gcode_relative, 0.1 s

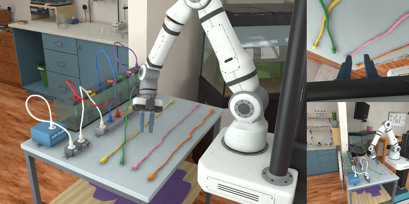R 461 102 82, -24 50 -83, -71 -68 -19, 26. Camera -60 984 671, 44 -79 -42, -87 -50 2

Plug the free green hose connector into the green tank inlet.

G91 G1 X6.2 Y18.8 Z-4.3 A1.1 B3.1 C-1.9 S25.6
